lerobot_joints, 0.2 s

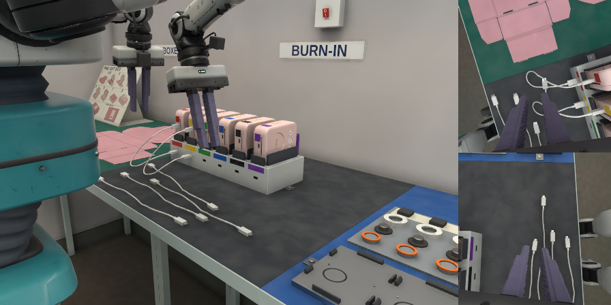R joints 105 -1 -111 83 -72 90 -2, 416 -21 152, -5 -31 -95, -99 17 0, 19. L joints 107 57 -104 109 -89 94 -49, 442 313 193, 3 17 -98, 98 -17 0, 23. Torso joints 387. Base. Camera -84 -599 349, 67 69 -28, 72 -70 0
{"right_j1.pos": 105.1, "right_j2.pos": -0.7, "right_j3.pos": -110.7, "right_j4.pos": 83.0, "right_j5.pos": -72.3, "right_j6.pos": 90.0, "right_j7.pos": -2.3, "right_grip.pos": 15, "left_j1.pos": 106.9, "left_j2.pos": 56.5, "left_j3.pos": -104.4, "left_j4.pos": 108.8, "left_j5.pos": -88.7, "left_j6.pos": 93.5, "left_j7.pos": -49.2, "left_grip.pos": 18, "t1.pos": 387.1, "forward.pos": 0.0, "left.pos": 0.0, "turn_left.pos": 0.0}

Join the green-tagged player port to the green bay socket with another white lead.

{"right_j1.pos": 99.9, "right_j2.pos": -1.2, "right_j3.pos": -114.4, "right_j4.pos": 83.5, "right_j5.pos": -76.6, "right_j6.pos": 85.2, "right_j7.pos": -0.6, "right_grip.pos": 15, "left_j1.pos": 106.2, "left_j2.pos": 56.2, "left_j3.pos": -104.6, "left_j4.pos": 109.0, "left_j5.pos": -89.2, "left_j6.pos": 92.9, "left_j7.pos": -48.8, "left_grip.pos": 18, "t1.pos": 387.2, "forward.pos": -0.1, "left.pos": -0.1, "turn_left.pos": 0.0}
